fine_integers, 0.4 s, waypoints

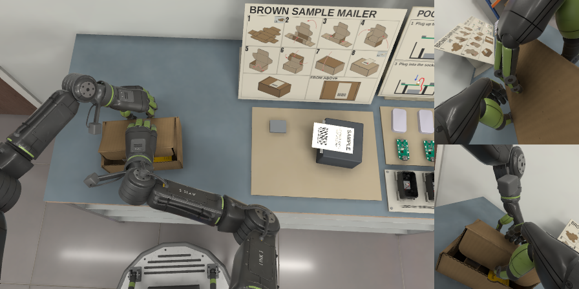R 490 18 114, 26 9 -96, 96 3 27, 64, tips 15 7 124, 21 87 126, 4 87 126, -13 87 122, -27 89 109. L 587 23 69, 0 0 -100, -14 99 0, 25, tips 15 -27 124, 21 -67 125, 4 -67 125, -12 -68 121, -27 -70 109. Base. Camera 187 -185 1014, 31 -1 -95, -4 -100 0
49037,1842,11428,20696,21542,3775,6430,1545,730,12419,2086,8667,12567,417,8653,12568,-1287,8676,12197,-2738,8909,10914,58654,2280,6903,-2246,31334,-57,2517,1478,-2689,12423,2122,-6724,12531,396,-6688,12542,-1229,-6798,12147,-2722,-7026,10950,0,0,0

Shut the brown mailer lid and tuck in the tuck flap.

47625,2016,10851,20485,21352,4047,5199,1526,1078,12443,2082,8686,12567,421,8670,12571,-1281,8670,12190,-2726,8846,10911,58633,2295,6889,-2252,31331,-50,2576,1565,-2653,12400,2136,-6682,12528,398,-6696,12547,-1230,-6789,12130,-2728,-7038,10951,5,-9,-4
